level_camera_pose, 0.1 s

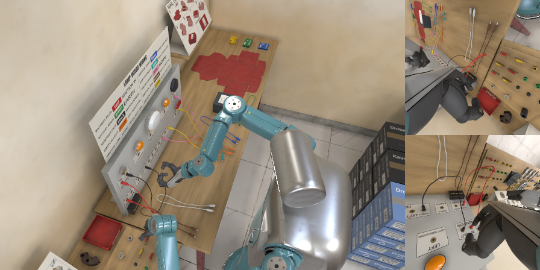R -179 1040 670, -81 16 57, -34 66 -67, 12, tips 17 28 107, 17 66 108, 6 44 73. L -226 1111 434, -70 69 -18, -21 -45 -87, 12, tips 18 -28 106, 18 -66 107, 7 -44 74. Base. Camera 1329, 0 77 64, 100 0 0
R455760417419516557466566433012t500500500i500500500m500500500 L444778358430569482479455413012t500500500i500500500m500500500 B500500500

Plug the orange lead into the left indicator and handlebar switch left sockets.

R465763427442525578448562442012 L444779358417556501462447424012
